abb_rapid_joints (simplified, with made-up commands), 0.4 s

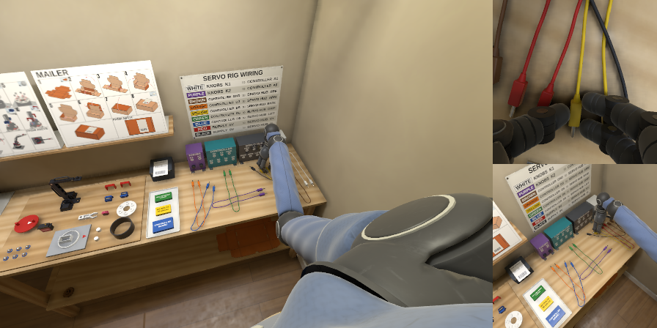R joints 26 14 29 68 -10 -97 -110, 794 -645 21, 1 0 -100, 4 100 0, 10, tips 0 -17 175, 15 17 177, -15 16 177. Torso joints 925. Base. Head -34 45. Camera 123 -51 943, 59 -39 -71, -55 -83 0
MoveAbsJ [26.3,13.8,28.6,68.1,-9.8,-97.1,-109.5], v10, fine, tool0;
g_MoveTo 10.4;
Set_thumb [0.0,-16.7,175.3];
Set_index [15.2,16.6,177.3];
Set_middle [-15.2,15.9,177.4];
Set_torso [925.2];
Set_base [0.0,0.0,0.0];
Set_head [-33.6,44.9];

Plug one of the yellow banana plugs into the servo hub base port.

MoveAbsJ [26.2,13.7,28.6,68.1,-9.9,-97.0,-109.5], v10, fine, tool0;
g_MoveTo 0.0;
Set_thumb [0.0,-7.7,171.8];
Set_index [15.2,10.1,174.7];
Set_middle [-15.2,9.2,174.9];
Set_head [-33.4,44.9];
